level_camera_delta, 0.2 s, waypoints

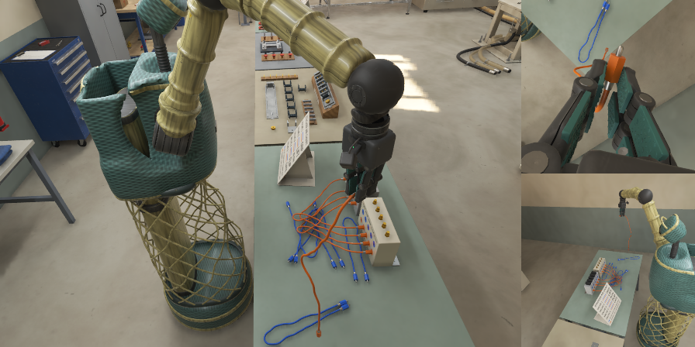R 188 473 501, 6 100 4, 54 0 -84, 14. Base. Camera 1141, -3 65 76, 100 5 0

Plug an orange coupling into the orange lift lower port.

R500500500500500500486 B500500500
